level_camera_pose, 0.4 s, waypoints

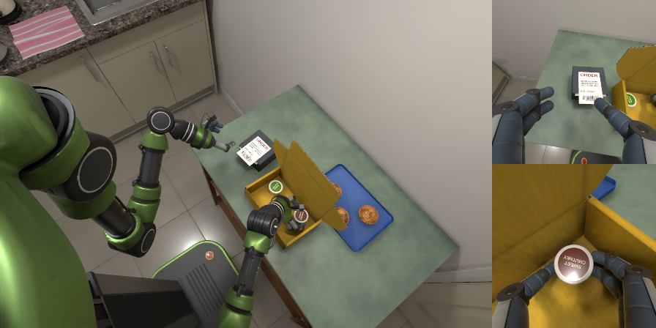R 202 942 234, 65 76 -2, -3 -1 -100, 43, tips 0 -30 145, 12 32 147, -12 27 147. L -68 765 466, 55 71 44, 63 0 -78, 59, tips 0 39 145, 12 -37 147, -12 -38 147. Base. Camera 1830, 1 90 43, 100 -1 0
R550735309565576498497499400043t500500500i500500500m500500500 L483691366555571544563500422059t500500500i500500500m500500500 B500500500

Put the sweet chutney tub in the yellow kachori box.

R550736308565576498497500400054t500494500i500506500m500507500 L483691367555571544562500422059
